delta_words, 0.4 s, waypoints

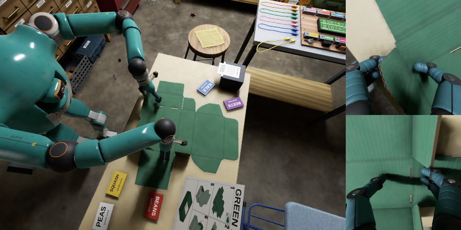R -22 750 184, 1 100 -1, -16 -1 -99, 73, tips 0 -45 145, 12 45 146, -12 45 146. L -103 760 450, 17 98 -3, 76 -15 -63, 39, tips 0 29 129, 12 -27 131, -12 -27 131. Base. Camera 769, 0 91 42, 100 0 0

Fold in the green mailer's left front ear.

R down 16 tipaway 1 close 2t500499501i500497502m500497502 L right 3 down 1 near 2 tipaway 0 open 1t500500500i500500500m500500500 B500500500
